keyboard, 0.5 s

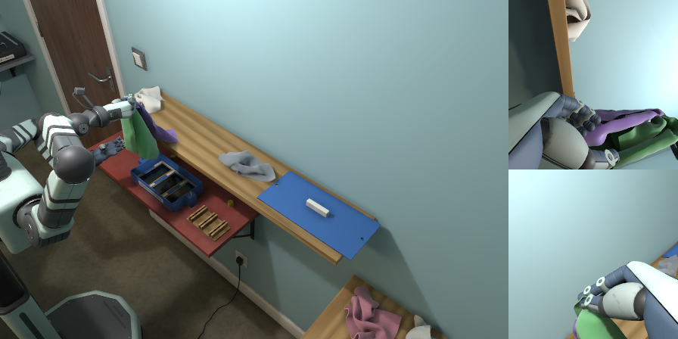R -397 737 1112, 6 18 98, 100 -2 -5, 0, tips 14 43 104, 20 47 107, 4 36 104, -10 38 103. L -519 976 1174, 49 -73 -47, -75 -8 -65, 37, tips 13 -15 104, 17 -64 105, 3 -64 106, -11 -65 102. Base. Camera 2116, 1 69 73, 100 -1 0

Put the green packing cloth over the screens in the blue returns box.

R> a12 r1 w9 i2 e9 L> d21 f25 s28 k11 e3 l12
